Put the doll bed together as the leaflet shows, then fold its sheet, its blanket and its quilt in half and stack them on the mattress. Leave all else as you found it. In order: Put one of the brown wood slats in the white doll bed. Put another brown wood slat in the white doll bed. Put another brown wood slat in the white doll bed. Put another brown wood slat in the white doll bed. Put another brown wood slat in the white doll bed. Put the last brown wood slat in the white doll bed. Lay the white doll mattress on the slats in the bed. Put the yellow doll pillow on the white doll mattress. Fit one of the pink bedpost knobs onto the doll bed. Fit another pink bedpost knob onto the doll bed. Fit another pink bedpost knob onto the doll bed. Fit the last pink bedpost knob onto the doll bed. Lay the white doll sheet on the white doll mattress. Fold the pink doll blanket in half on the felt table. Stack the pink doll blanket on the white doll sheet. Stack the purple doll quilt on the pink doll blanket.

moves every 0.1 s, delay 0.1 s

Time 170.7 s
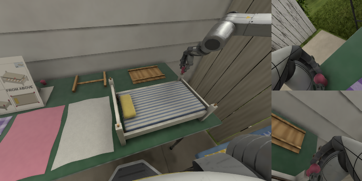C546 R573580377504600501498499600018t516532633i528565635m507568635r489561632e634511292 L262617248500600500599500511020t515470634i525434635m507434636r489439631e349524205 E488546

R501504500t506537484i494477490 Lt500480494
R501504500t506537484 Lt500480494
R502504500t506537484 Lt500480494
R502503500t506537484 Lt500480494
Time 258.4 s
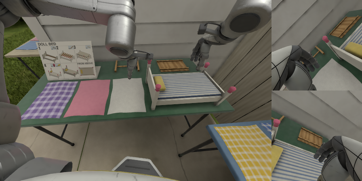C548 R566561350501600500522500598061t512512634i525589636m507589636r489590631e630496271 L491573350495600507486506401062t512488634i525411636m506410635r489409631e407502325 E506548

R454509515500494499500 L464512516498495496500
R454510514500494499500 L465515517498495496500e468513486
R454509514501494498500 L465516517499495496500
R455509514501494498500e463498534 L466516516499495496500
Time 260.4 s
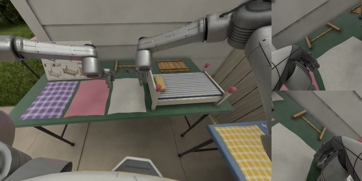C548 R505610371507600500494500600061t512512634i525589636m507589636r489590631e576515322 L457614368511599501505501400062t512488634i525411636m506410635r489409631e377529314 E506548

R502526499 L502517499e506508507
R502522499 L502516500
R501518498 L502516499
R501518498 L501516499
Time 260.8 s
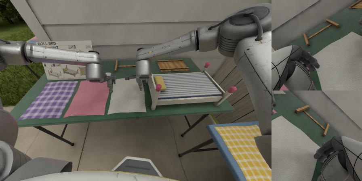C548 R505620371507600500494500600061t512512634i525589636m507589636r489590631e574522325 L457621368511599501506500400062t512488634i525411636m506410635r489409631e379532316 E506548

R502517499 L502515499
R502516499 L502515499
R501516499 L502515499
R501515499 L502514499
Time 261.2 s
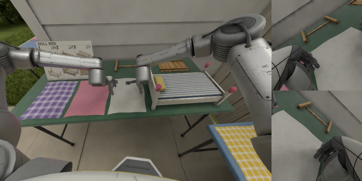C548 R506629371507600500494500600061t512512634i525589636m507589636r489590631e573527326 L458629369511599501506500400062t512488634i525411636m506410635r489409631e380537318 E506548

R501513499 L502513498
R501510499 L501509499
R501506499 L501505499
R501503498
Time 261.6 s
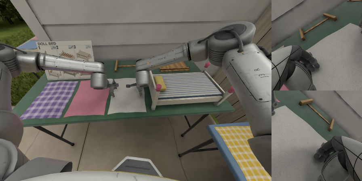C548 R506634371507600500494500600061t512512634i525589636m507589636r489590631e572532327 L458634369511599501506500400062t512488634i525411636m506410635r489409631e381541319 E506548

L501500499
R501499499
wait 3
R502499499 L502499498
R503499499 L503499498
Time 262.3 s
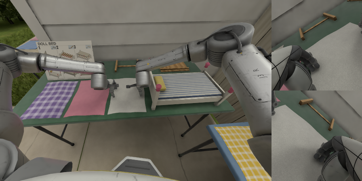C548 R506635371507600501494500600061t512512634i525589636m507589636r489590631e572532327 L458635369511599501506500400062t512488634i525411636m506410635r489409631e381542320 E506548

hold
hold
hold
R500500498
R500501498 L500500499501500500500
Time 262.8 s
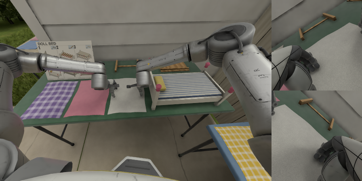C548 R506635371507600501494500600061t512512634i525589636m507589636r489590631e573532327 L459635368511599501506500400062t512488634i525411636m506410635r489409631e382542320 E506548

R501503499501500500500 L500502499
R501504499502500500500 L500503499501500500500
R500503498 L501502499
R500502499 L501501499501500500500
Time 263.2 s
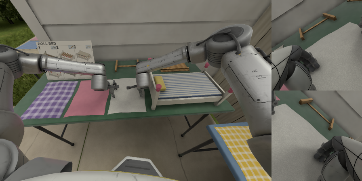C548 R506636371507600502494498600062t512511634i525589636m507589636r489590631e572533327 L458636368511599502506502400062t512488634i525411636m506410635r489409631e382543320 E506548

hold
L501501499
hold
Rt500501500i500501499
Rt500503500i500499499m500498499r500498500 Lt500498500i500502500m500502500r500502500
Rt501506500i500495500m500494499r500495500 Lt501495500i500505500m500505500r500505500
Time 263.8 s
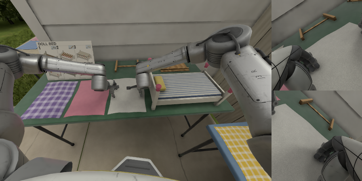C548 R506636372507600502494498600062t512511634i525590635m507589636r489590631e572534328 L458636369511599503506502400062t512488634i525411636m506410635r489409631e382543320 E506548

Ri500494501m500495500 Lr500505500
Rm500495500r500495500 Li500505500m500505500r500505500
Ri500495500m500495500r500495500 Lt501495500i500505500m500505500r500505500
Rt501505500i500495500m500495500r500495500 Li500505500m500505500r500505500
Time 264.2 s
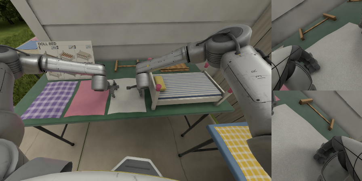C548 R506636372507600502494498600055t512513634i525587636m507583635r489584631e572534328 L458636369511599503506502400056t512487634i525417636m506413635r489415631e382543320 E506548

Rm500495500r500495500 Lt501495500i500505500m500505500r500505500
Ri500495500m500495500r500496500 Lt501495500i500505500m500505500r500505500
Rt501506500m500495500r500496500 Lt501495500i500505500m500506500r500505500
R501502498i500494499m500495500r500496500 Lt501495500i500505500r500505500
